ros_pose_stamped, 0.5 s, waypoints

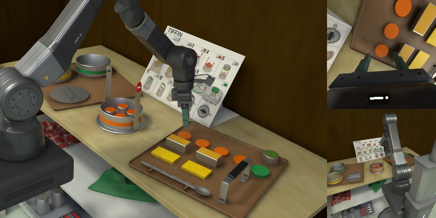R 606 -164 841, 11 -13 -99, -75 -66 0, 61. Base. Camera -431 -1011 1552, 65 60 -46, 71 -69 10
pose: {position: {x: 0.6056, y: -0.1637, z: 0.8410}, orientation: {x: 0.908, y: -0.410, z: 0.078, w: 0.036}}
gripper: {position: 0.0615}
base: {forward: 0.0000, left: 0.0000, turn_left: 0.000}

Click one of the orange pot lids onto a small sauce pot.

pose: {position: {x: 0.6051, y: -0.1641, z: 0.7804}, orientation: {x: 0.908, y: -0.410, z: 0.078, w: 0.036}}
gripper: {position: 0.0645}
base: {forward: -0.0002, left: 0.0000, turn_left: 0.000}
